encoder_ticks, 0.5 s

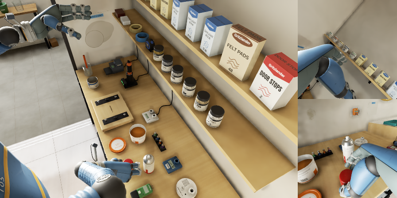R joints 73 -12 41 86 28 78 10, 578 136 925, 39 42 -82, 73 -68 0, 78, tips 27 24 198, 41 126 199, 11 128 199, -19 65 106. L joints 139 120 63 141 34 44 -60, 565 554 1634, 87 -46 -17, -49 -84 -22, 154, tips 26 17 196, 37 -167 199, 7 -168 200, -22 -169 194. Torso joints 599. Camera 454 -408 2079, 30 62 -73, 90 -43 0
2879,1917,2509,3024,2364,2937,2162,78,27,24,198,41,126,199,11,128,199,-19,65,106,3633,3411,2766,3651,2435,2546,1363,154,26,17,196,37,-167,199,7,-168,200,-22,-169,194,599

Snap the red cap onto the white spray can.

2867,1917,2506,3011,2355,2931,2164,67,26,30,198,42,120,199,11,122,199,-19,65,106,3633,3411,2766,3651,2435,2546,1363,154,26,17,196,37,-167,199,7,-168,200,-22,-169,194,599
